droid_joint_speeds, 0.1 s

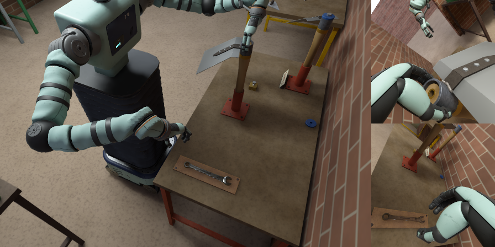R joints 34 73 -23 108 113 -75 -2, 471 -290 961, 0 0 -100, 58 82 0, 40, tips 12 13 104, 18 65 105, 3 65 105. L joints 63 44 -19 76 132 -119 -10, 553 201 1053, 1 -4 -100, -7 100 -4, 46, tips 13 -7 104, 18 -67 105, 3 -66 105. Torso joints 257. Base. Camera 720 -701 1657, -29 55 -78, 90 43 -3

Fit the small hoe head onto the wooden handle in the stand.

[0.00, 0.00, 0.00, 0.00, 0.00, 0.00, 0.00, 0.50, 0.000, 0.000, 0.000, 0.000, 0.000, 0.000, 0.000, 0.000, 0.000, 0.00, -0.01, 0.00, -0.01, -0.01, 0.00, -0.01, 0.34, -0.002, 0.033, -0.005, 0.001, -0.036, 0.000, -0.003, -0.041, 0.000, 0.000, 0.000, 0.000, 0.00]
